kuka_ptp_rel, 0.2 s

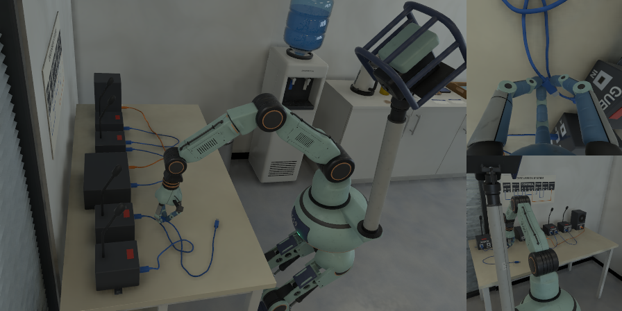R joints 4 40 79 1 46 13, 587 -44 806, 9 -1 -100, 95 -29 8, 11, tips 0 -13 145, 14 11 147, -10 0 144. Torso joints 190. Base. Camera 833 1036 1821, -34 -77 -54, -94 31 14

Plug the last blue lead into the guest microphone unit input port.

PTP_REL {A1 -0.29, A2 2.45, A3 -4.73, A4 1.71, A5 2.32, A6 -12.83}
GRIP(0.0)
